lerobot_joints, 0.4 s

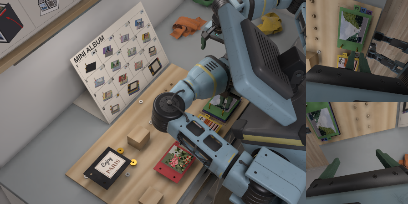R joints 149 52 -107 109 -74 90 -37, 487 -268 143, 0 -1 -100, 100 1 0, 110. L joints 130 -2 -87 106 97 -91 18, 342 -87 97, 2 1 -100, -100 1 -2, 14. Torso joints 324. Base. Camera 15 845 1224, 37 -53 -76, -82 -58 0
{"right_j1.pos": 148.6, "right_j2.pos": 52.5, "right_j3.pos": -106.6, "right_j4.pos": 109.1, "right_j5.pos": -74.1, "right_j6.pos": 89.6, "right_j7.pos": -36.6, "right_grip.pos": 100, "left_j1.pos": 129.5, "left_j2.pos": -1.7, "left_j3.pos": -87.2, "left_j4.pos": 106.3, "left_j5.pos": 96.7, "left_j6.pos": -91.4, "left_j7.pos": 17.9, "left_grip.pos": 13, "t1.pos": 324.3, "forward.pos": 0.0, "left.pos": 0.0, "turn_left.pos": 0.0}

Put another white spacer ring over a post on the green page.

{"right_j1.pos": 148.4, "right_j2.pos": 52.5, "right_j3.pos": -106.7, "right_j4.pos": 109.1, "right_j5.pos": -74.2, "right_j6.pos": 89.5, "right_j7.pos": -36.7, "right_grip.pos": 100, "left_j1.pos": 129.0, "left_j2.pos": -1.6, "left_j3.pos": -87.7, "left_j4.pos": 106.6, "left_j5.pos": 96.1, "left_j6.pos": -91.0, "left_j7.pos": 18.0, "left_grip.pos": 9, "t1.pos": 324.3, "forward.pos": -0.2, "left.pos": 0.0, "turn_left.pos": 0.0}
